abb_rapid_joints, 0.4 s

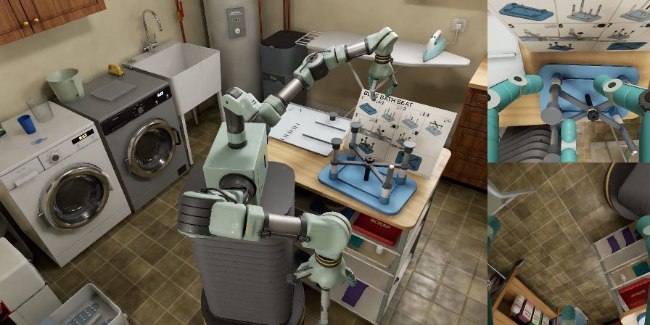R joints 3 134 -7 110 -75 89 74, 334 -456 1112, 0 0 -100, 0 100 0, 142, tips 0 -82 147, 71 41 147, -71 41 147. L joints 126 46 -111 51 -128 138 -50, 538 477 1172, 3 1 -100, 100 0 3, 59, tips 0 37 147, 33 -19 146, -32 -19 146. Torso joints 329. Base. Camera 300 -960 1952, -20 75 -63, 98 19 -9
T_ROB_R: MoveAbsJ [2.9,133.7,-6.5,110.0,-74.6,88.7,74.3], vmax, fine, tool0;
T_ROB_R: g_MoveTo 142.1;
T_ROB_R: Set_thumb [0.0,-81.8,146.7];
T_ROB_R: Set_index [70.7,40.8,146.7];
T_ROB_R: Set_middle [-70.7,40.8,146.7];
T_ROB_L: MoveAbsJ [126.4,46.2,-111.0,51.0,-127.8,138.4,-49.8], vmax, fine, tool0;
T_ROB_L: g_MoveTo 58.6;
T_ROB_L: Set_thumb [0.0,37.1,146.9];
T_ROB_L: Set_index [32.6,-19.0,146.1];
T_ROB_L: Set_middle [-31.9,-18.5,146.4];
Set_torso [329.2];
Set_base [0.0,0.0,0.0];

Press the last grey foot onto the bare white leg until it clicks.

T_ROB_R: MoveAbsJ [2.8,133.7,-6.4,109.9,-74.6,88.8,74.3], vmax, fine, tool0;
T_ROB_L: MoveAbsJ [131.5,55.3,-117.2,49.5,-132.7,139.4,-63.0], vmax, fine, tool0;
T_ROB_L: g_MoveTo 58.7;
T_ROB_L: Set_index [32.9,-19.1,146.3];
T_ROB_L: Set_middle [-32.2,-18.1,147.1];
Set_base [0.1,-0.1,0.0];
